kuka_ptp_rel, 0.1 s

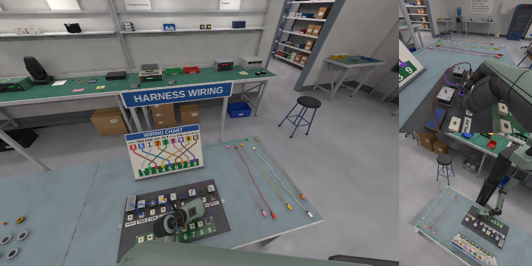R joints 66 -17 122 -44 -79 107, 99 -406 860, 12 -54 -84, -96 -28 4, 3, tips 20 39 149, 22 69 150, 8 54 76, -13 52 67. Torso joints 673. Base. Head -85 42. Camera 38 -83 1661, 7 -74 -67, -100 -9 0

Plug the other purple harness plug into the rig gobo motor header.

GRIP(0.0)
